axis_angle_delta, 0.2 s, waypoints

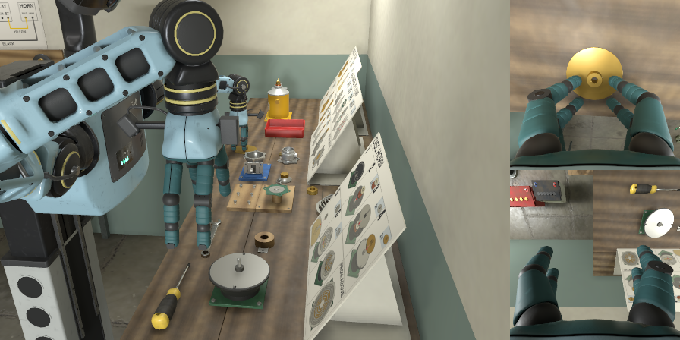R 359 -362 352, 0 0 -100, 0 100 0, 112, tips 19 -66 131, 19 66 131, -19 66 131, -19 -66 131. L 225 714 20, 0 0 -100, 5 -100 0, 36, tips 19 26 131, 19 -26 131, -19 -26 131, -19 26 131. Base. Camera 504 -878 644, -13 90 -41, 99 13 -3

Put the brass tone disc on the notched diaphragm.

right position: 0.0 0.0 0.0; rotation: 0.98 0.19 0.02 0.1; thumb: 0.0 0.0 0.0; index: 0.0 0.0 0.0; middle: 0.0 0.0 0.0; ring: 0.0 0.0 0.0
left position: 0.0 0.0 -0.7; rotation: 0.08 -0.99 -0.15 0.1; gripper: 3.6; thumb: 0.0 0.0 0.0; index: 0.0 0.0 0.0; middle: 0.0 0.0 0.0; ring: 0.0 0.0 0.0
base: 0.0 0.0 0.0
